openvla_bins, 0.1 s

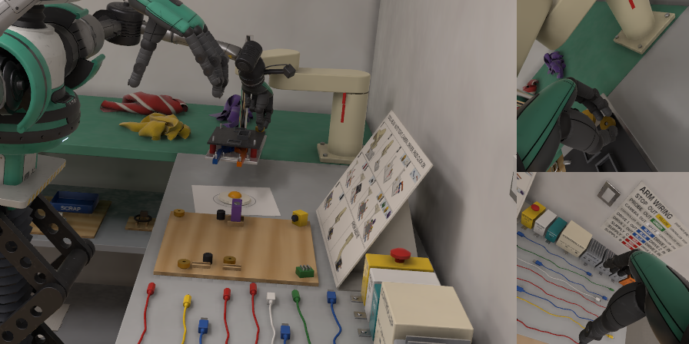R -113 -124 1195, -7 95 31, 99 9 -4, 96, tips 15 -12 123, 21 106 124, 4 106 125, -13 107 122, -28 104 102. L 7 -125 2267, -7 95 31, -29 28 -92, 17, tips 20 -30 124, 23 -61 125, 6 -63 125, -10 -40 60, -22 -39 55. Base. Camera 713, 8 -95 -31

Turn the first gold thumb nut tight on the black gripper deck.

128 128 128 128 128 128 255 128 128 128 128 128 128 128 128 128 128 128 128 128 128 128 128 128 129 128 111 122 51 128 130 128 128 127 128 128 127 128 128 128 128 128 128 128 128 128 128
